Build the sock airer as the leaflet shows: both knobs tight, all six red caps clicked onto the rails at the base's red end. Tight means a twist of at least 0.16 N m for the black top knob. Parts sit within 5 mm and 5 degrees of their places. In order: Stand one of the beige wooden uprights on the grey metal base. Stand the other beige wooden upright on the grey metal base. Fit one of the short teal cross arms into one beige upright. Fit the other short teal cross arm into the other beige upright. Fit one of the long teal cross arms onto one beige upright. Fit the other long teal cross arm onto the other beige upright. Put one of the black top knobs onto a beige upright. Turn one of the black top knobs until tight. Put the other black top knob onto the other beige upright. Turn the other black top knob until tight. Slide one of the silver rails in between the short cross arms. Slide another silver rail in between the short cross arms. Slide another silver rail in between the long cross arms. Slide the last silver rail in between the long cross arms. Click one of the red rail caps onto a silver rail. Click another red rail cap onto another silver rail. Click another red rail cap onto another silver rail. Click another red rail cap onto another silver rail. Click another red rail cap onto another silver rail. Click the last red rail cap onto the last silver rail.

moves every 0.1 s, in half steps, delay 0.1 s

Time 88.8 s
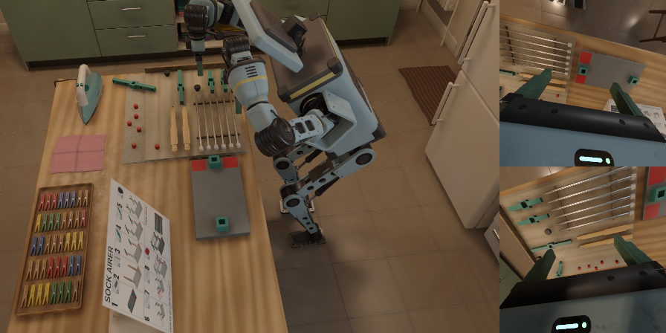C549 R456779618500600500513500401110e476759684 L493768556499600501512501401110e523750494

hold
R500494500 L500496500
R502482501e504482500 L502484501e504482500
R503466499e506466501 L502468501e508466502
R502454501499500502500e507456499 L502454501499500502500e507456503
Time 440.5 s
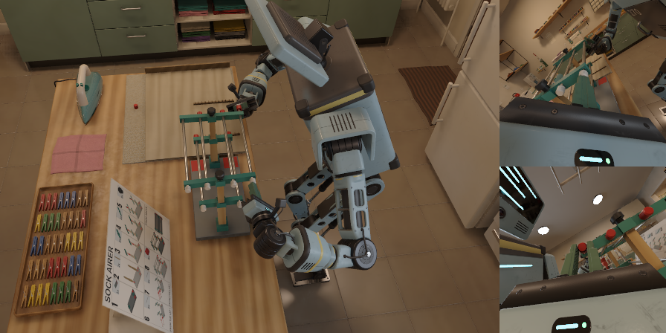C549 R495779559488437424407534486017e527816674 L506779471477506597564576511000e586811431

R502500492
R501500489
R501502489
R502500490
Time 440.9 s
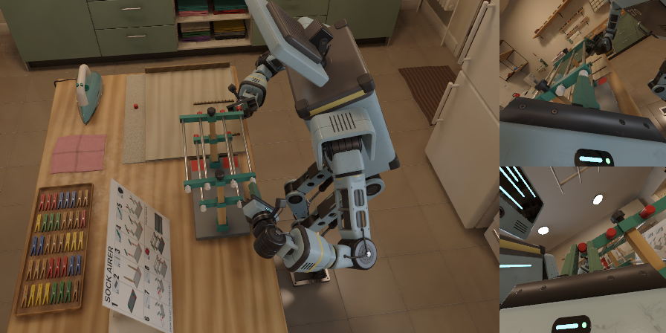C549 R495779557488437424407534486017e526817673 L506779471477506597564576511000e586811431

R502500492e492500494
R502500492e489496495
R501500489e490498493
R501500487e493502492
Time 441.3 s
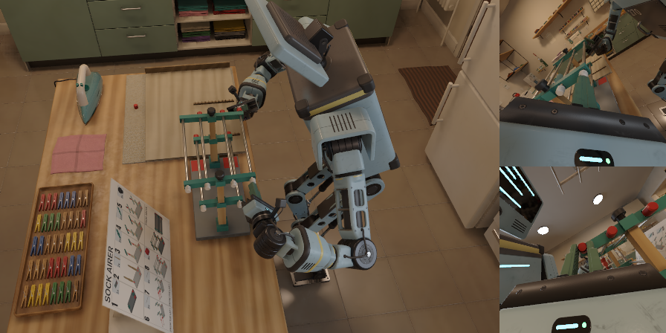C549 R495779555488436424407534486017e525818671 L506779471477506597564576511000e586811431

R501502487e493504490
R501500503e503500503 L499500502
Re503498503 L500500504
hold
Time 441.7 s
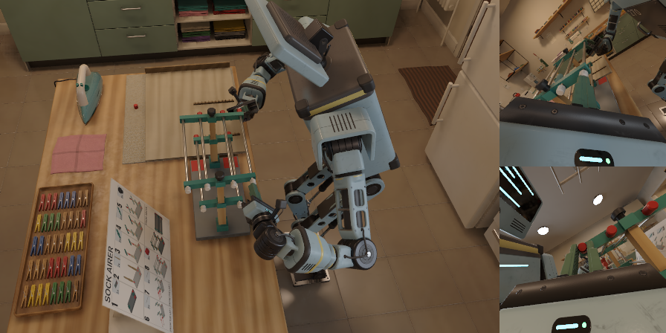C549 R496779555488436424407534486017e525818671 L506779471477506597564576511000e586811431

hold
hold
hold
R500500500500500500515 L497500479
R501504503 L488500459
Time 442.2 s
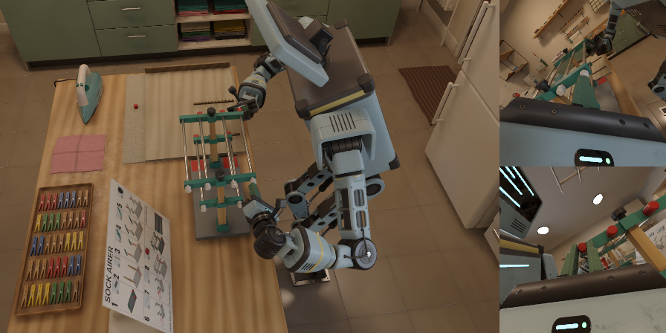C549 R496779555488437424407534486017e525818671 L506779471477506597564576511000e586811431

R502518521 L456500462
R499534541503502497500 L421500475
R471548559513510491500 L399500480
R438554568523520484500 L390500480499498502500
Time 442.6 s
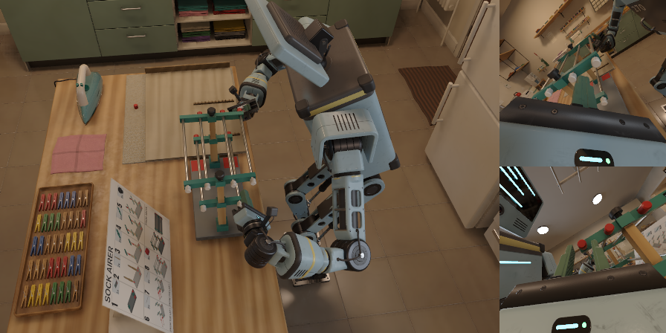C549 R496783559487437423407535487032e527815675 L497779464477505597564576511000e578807428

R407552567534526478500 L390500480
R392550562540530475500 L392500481
R386548562541534473500 L396500481498498499500
R389548563541534473500 L410500485
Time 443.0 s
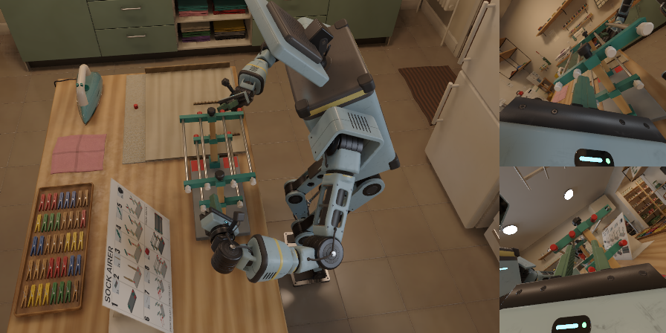C549 R478794573465460415413548513032e533804688 L474779460477505597563577511000e556802427

R397544560540530476500 L434498489
R410540551534526478500 L459500494
R410538551534526478500e527566466 L474500495
R404544559538528476500e516576450 L487500499500498500500
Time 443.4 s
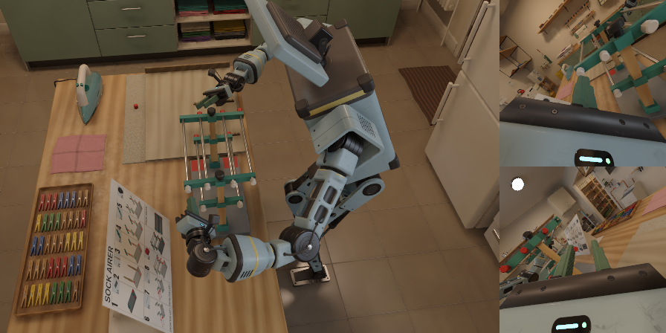C549 R456803586442492419429554545032e536802690 L460779457477506597564576510000e541798431

R395548570540532475500e489558448
R390550575541536473500e459534455 L500502500
R390548575543536474500e439512461
R393546574543536474500e426498459
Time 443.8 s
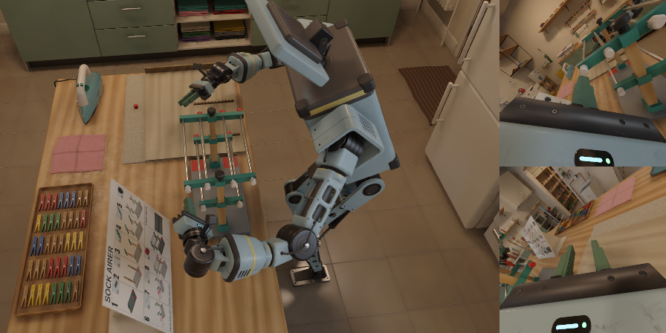C549 R434813600428526436452548573032e534813681 L458779457477506597564576511000e539797432

R393544574544534472500
R394544577544534472500
R397542576543534474500
R404540570540532476500
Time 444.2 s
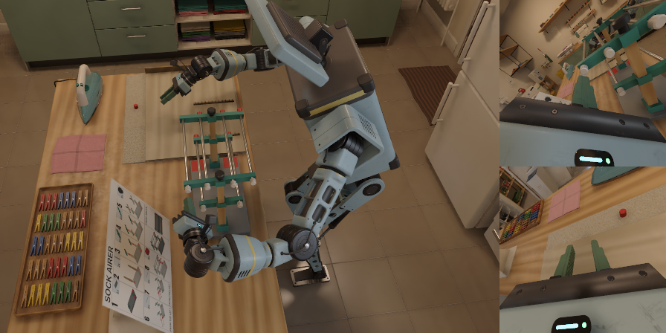C549 R412823616424557468481528594032e518811672 L458779457477506597564576511000e539797432

R417534561536528479500
R439524547529522485500
R460512530520514490500
R481504513
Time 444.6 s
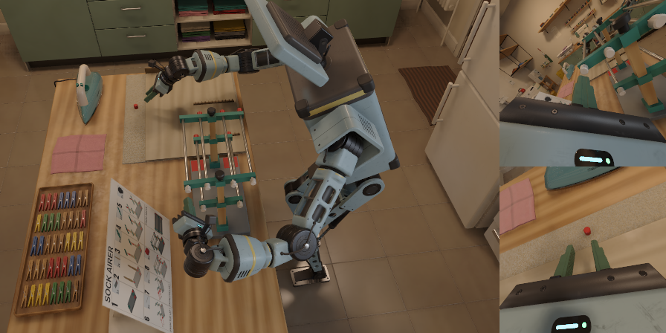C549 R394831629432573499503504600032e502805660 L458779457477506597564576511000e539797432

hold
hold
hold
hold
hold
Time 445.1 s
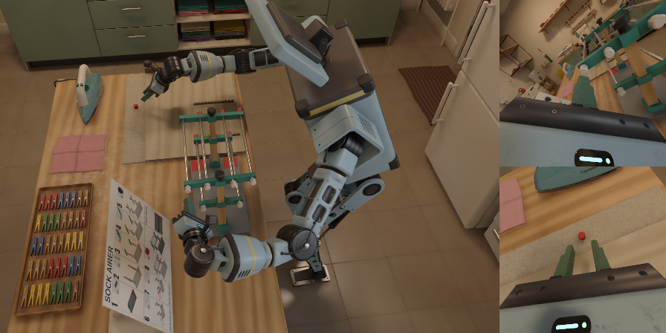C549 R392832631433574504505500600032e499804657 L458779457477506597564576511000e539797432

hold
R485516500
R471534500
R461546499
R459546499
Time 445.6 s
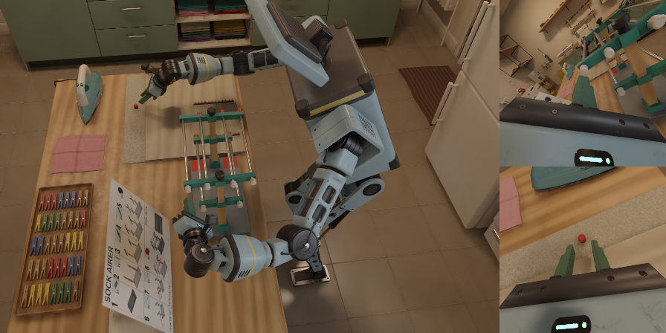C549 R388837631433574504505500600032e498803655 L458779457477506597564576511000e539797432

R464542497e477484465
R472530498e479480475
R486516502e488486488
Re496496498
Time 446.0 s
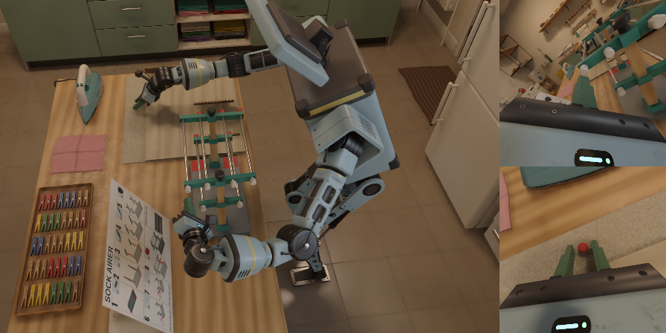C549 R381845630433574504505500600032e493800647 L458779457477506597564576511000e539797432

hold
hold
R500498500500500500468
hold
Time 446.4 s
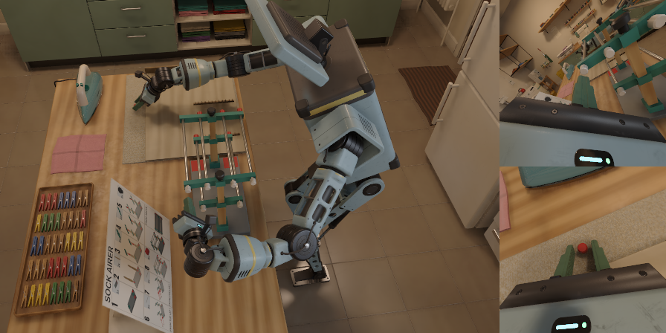C549 R381845631433574504505500600032e493800647 L458779457477506597564576511000e539797432

R500500500
hold
hold
hold
R502474496498502499500
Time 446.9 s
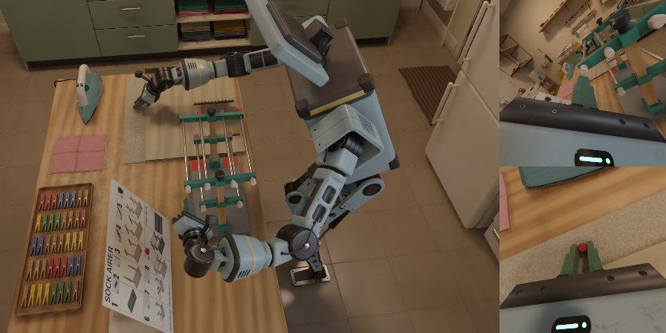C549 R381845631433574504505500600017e493800647 L458779457477506597564576511000e539797432

R507446490495502497500
R526424472485502495500
R547424451471504491500 L500500500
R564428433459506488500
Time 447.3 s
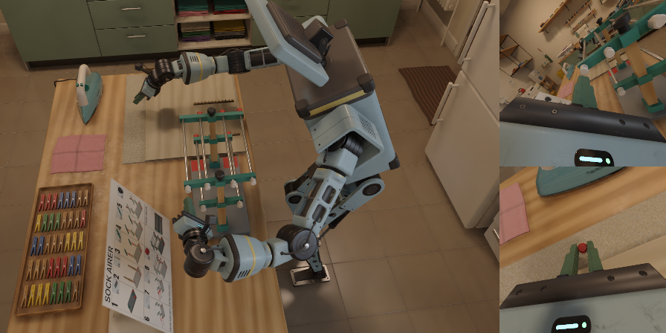C549 R385833626435576499507508599017e493798650 L458779457477506597564576511000e539797432

R575436418452508484500
R580440412448508483500
R582440412448508483500
R581440414449508481500
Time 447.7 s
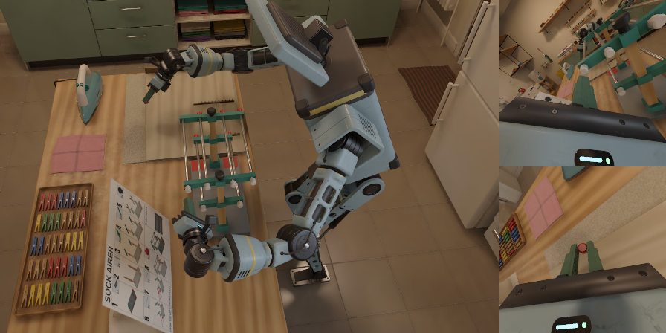C549 R401818609442578475516540590017e497801655 L458779457477506597564576511000e539797432

R580438412448508483500
R579438411448506483500
R580436412448506483500
R580434413448508483500e513538466
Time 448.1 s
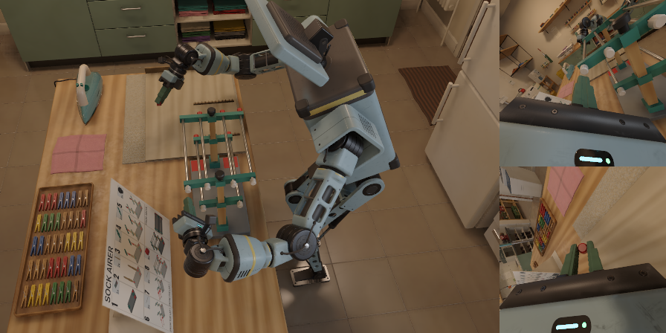C549 R418805591449571451527568569017e500807654 L458779457477506597564576511000e539797432

R580434413448508483500
R580434413448508483500
R577434414449508485500
R574436422451506486500
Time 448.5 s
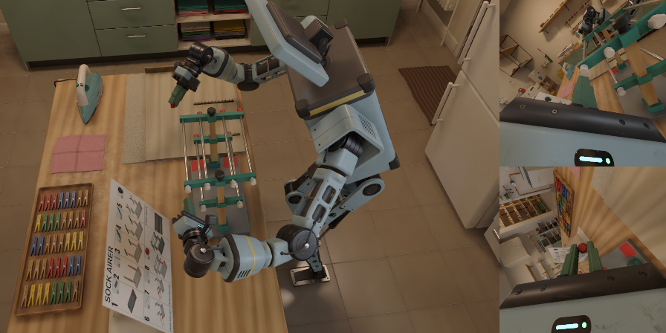C549 R435790573453554430540584537017e503815646 L458779457477506597564576511000e539797432

R568440430456506486500
R552452445466506489500
R535468461477504494500
R518484480486500496500
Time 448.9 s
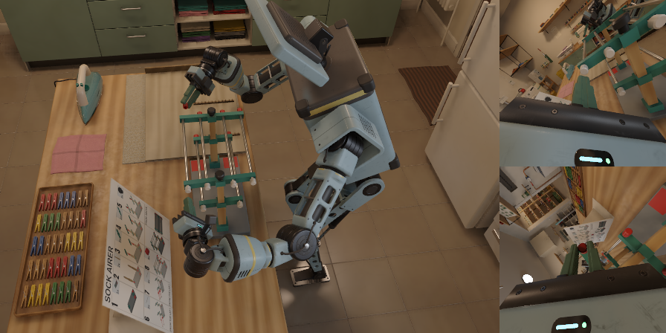C549 R448779560453536420549587510017e506821635 L458779457477506597564576511000e539797432

hold
hold
hold
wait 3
R487508485 L498500514
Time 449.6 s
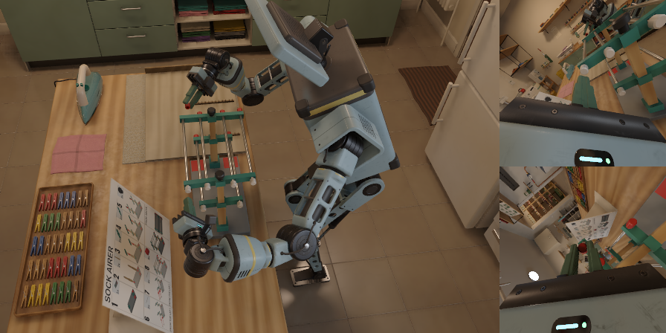C549 R449777558454533418550586507017e507823632 L458779457477506597564576511000e539797432

R476514471 L496502527502502501500
R478512468 L496502527
R487508472 L496500522
R494502484500502500500 L498500519
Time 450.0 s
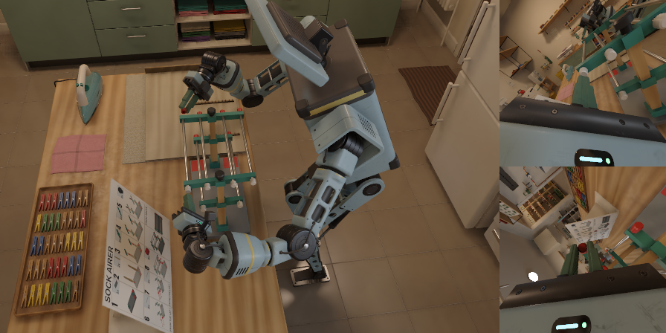C549 R446780553454534418550586507017e506822629 L457779461477505597563577511000e539799433

L499500517
L498500510
hold
hold
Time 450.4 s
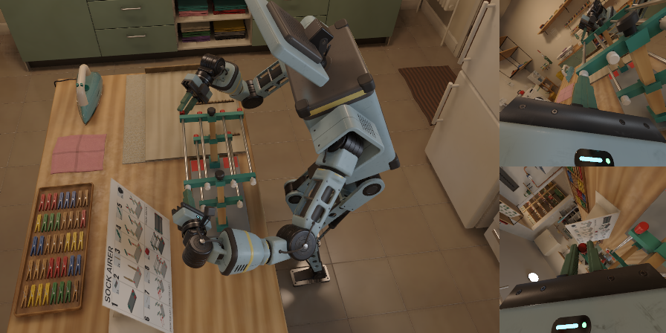C549 R445780551453534418550586507017e506822628 L457779464477505597563576511000e539800434

hold
R501500498
R501500494
R502500490
R502500490
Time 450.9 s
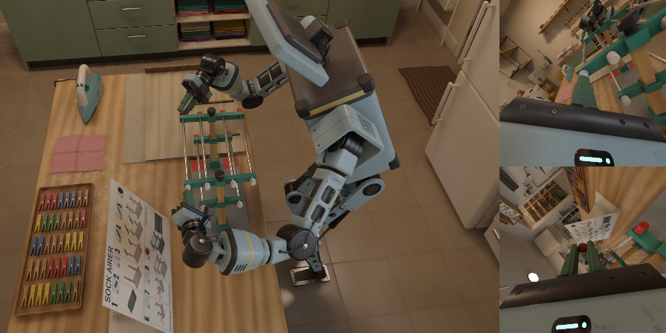C549 R445780551453534418550586507017e506822627 L457779464477505597563577511000e539800434

R502500490
R501500489
R501500489
R501500489
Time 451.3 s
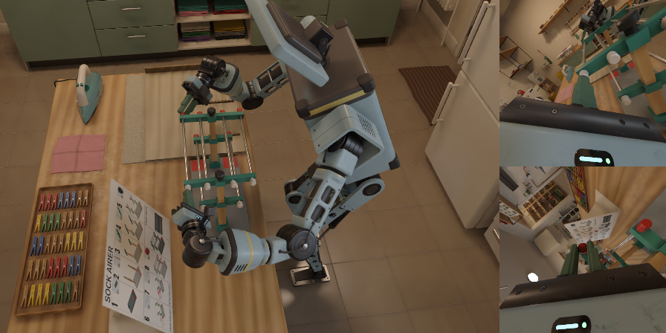C549 R445780549453534418550586507017e506822626 L457779464477505597563577511000e539800434

R502500490
R503500488
R502500490
R500500500500500500500 L500500500
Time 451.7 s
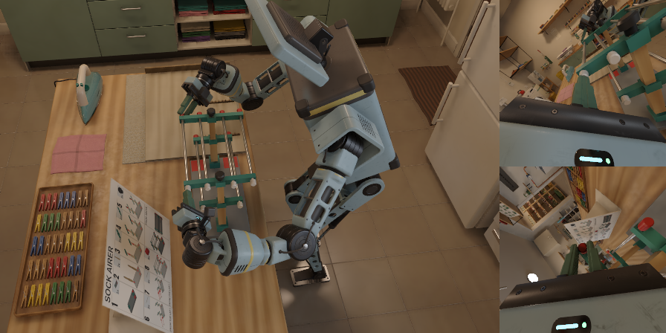C549 R445780547453534419550586507017e506822625 L457779464477505597563577511000e539800433

hold
hold
hold
hold
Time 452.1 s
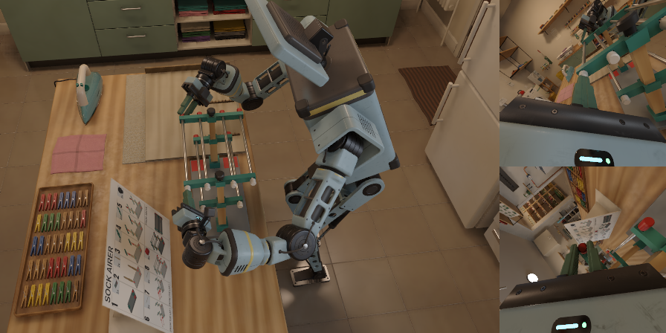C549 R445780547453534419550586507017e505822625 L457779464477505597563577511000e539800433

hold
R500500500500498500528 L500500500500500500540
L500500500500500500540
L500500500500500500540
L500500500500500500533
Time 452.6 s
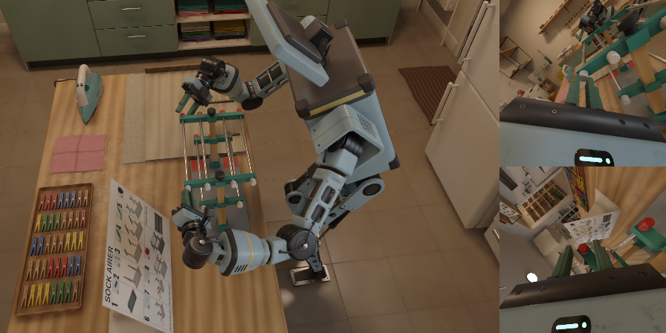C549 R445780547453534418550586507044e505822625 L457779464477505597563577511019e539800433

hold
hold
R501500503 L501500498
R509494515 L504500478
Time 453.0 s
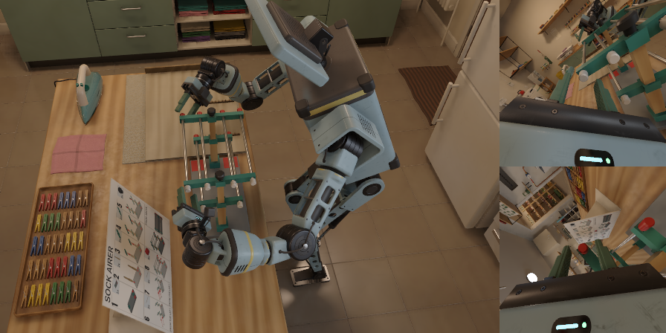C549 R445780547453534418550586507045e505822625 L457779464477505597563577511045e539800433

R519488531 L511500452
R523482550 L523498431
R522482567 L534498421
R509488575 L532498431
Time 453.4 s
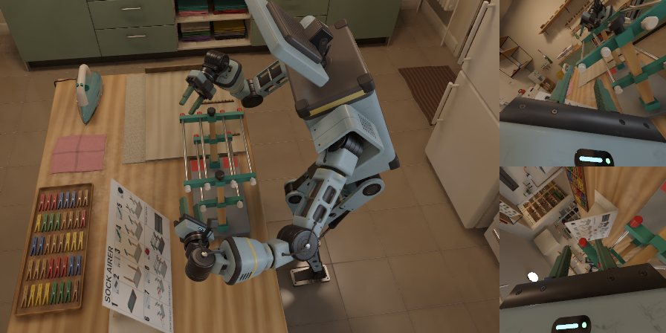C549 R449777555453534418550586507045e506822629 L460779452477505597563577511045e540797431

R498496572 L523500449
R493498558 L512500475
R494500541 L504500491
R497500521
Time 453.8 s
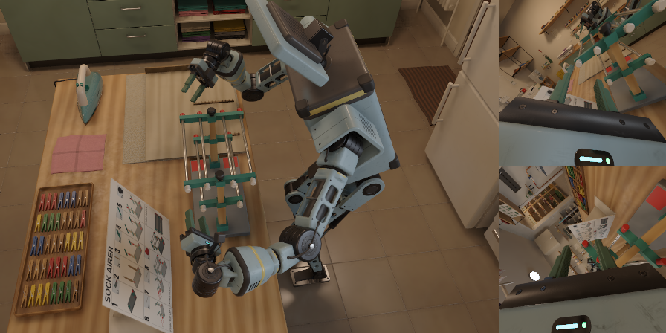C549 R449776570453534418550586507045e508822639 L465779443477505597563577511045e542794429

R497500507
hold
hold
hold
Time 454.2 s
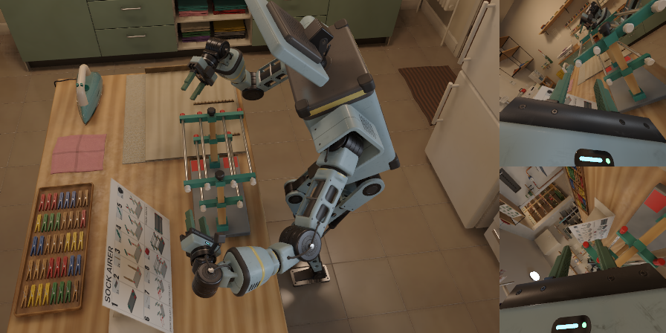C549 R449776571453534418550586507045e508822641 L465779443477505597563577511045e542793429

hold
hold
hold
hold
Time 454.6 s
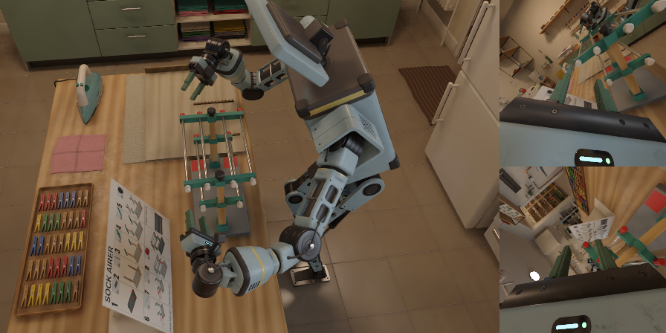C549 R449776571453534418550586507045e508822641 L465779443478505597563577511045e542793429

hold
hold
hold
hold
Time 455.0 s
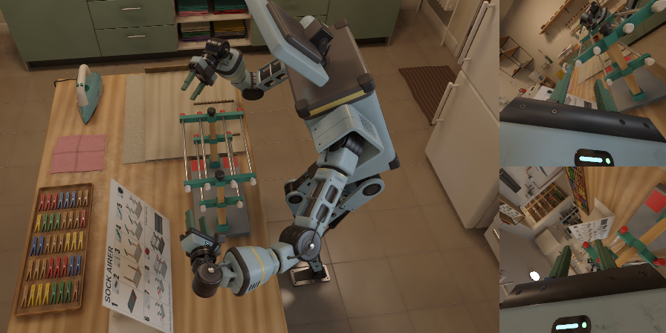C549 R449776571453534418550586507045e508822641 L465779443478505597563577511045e542793429

done
